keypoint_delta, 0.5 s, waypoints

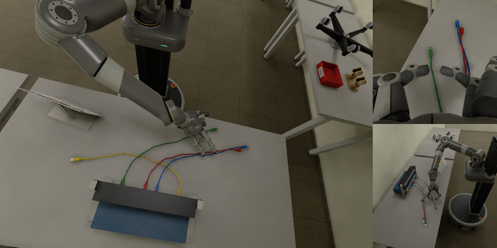R 234 757 322, 72 68 9, 14 -1 -99, 23, tips 0 -24 158, 30 124 157, 0 22 160, -30 125 157. Base. Camera 820, 16 90 41, 98 -18 0

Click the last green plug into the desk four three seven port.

R526502505491499524503499517t500500500i500500500m500501500r500500500
